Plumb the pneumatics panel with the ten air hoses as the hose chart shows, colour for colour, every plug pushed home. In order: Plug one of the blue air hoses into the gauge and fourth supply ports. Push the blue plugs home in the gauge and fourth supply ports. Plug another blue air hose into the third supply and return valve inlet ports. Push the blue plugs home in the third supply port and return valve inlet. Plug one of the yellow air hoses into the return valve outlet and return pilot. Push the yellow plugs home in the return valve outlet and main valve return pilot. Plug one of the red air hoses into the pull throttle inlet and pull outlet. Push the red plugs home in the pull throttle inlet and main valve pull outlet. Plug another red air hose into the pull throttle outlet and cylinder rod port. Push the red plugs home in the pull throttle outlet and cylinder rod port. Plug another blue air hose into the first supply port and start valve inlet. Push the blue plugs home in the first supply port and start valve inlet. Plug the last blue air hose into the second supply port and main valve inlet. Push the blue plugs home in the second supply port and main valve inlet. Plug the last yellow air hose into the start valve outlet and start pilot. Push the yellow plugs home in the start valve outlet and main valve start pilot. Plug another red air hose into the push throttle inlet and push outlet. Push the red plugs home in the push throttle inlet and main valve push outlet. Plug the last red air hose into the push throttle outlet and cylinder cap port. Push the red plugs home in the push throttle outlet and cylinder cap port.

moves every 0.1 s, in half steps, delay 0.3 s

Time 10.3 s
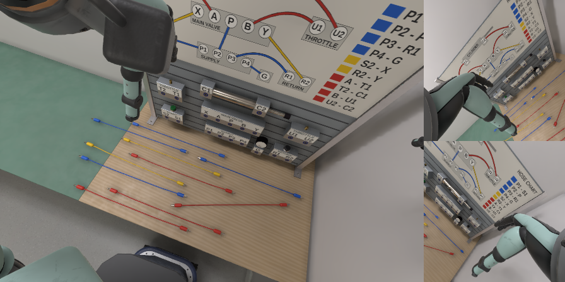C560 R583555277500600500531500595081t513490603i518589604m503589605e577574218 L490542296500600500469500405061t513511603i513411604m505463562e435554264

Ri497500500m502471463
Rm502489478
hold
Rm500499495
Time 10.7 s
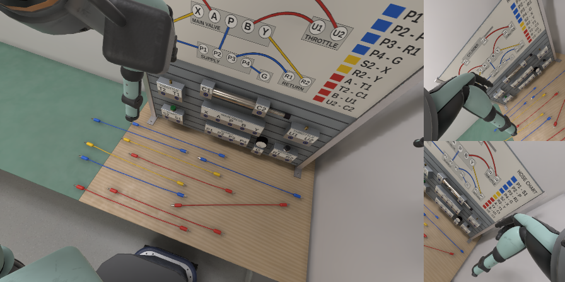C560 R583555277500600500531500595063t513490603i514589604m504541579e577574218 L490542296500600500469500405061t513511603i513411604m505464562e435554264

Rt500501500i500499500m500500496 L496498498t500499500i500501500
R484502511499500502500t500507501i500494501 L501512509497500503500t500493501i500506501
R470508529496500505500t500512501i500488501e491494516 L506530522495500507500t500488501i500512501
R456518551492498509500t500515501i500485501e483490523 L511552540492498509500t500485501i500515501
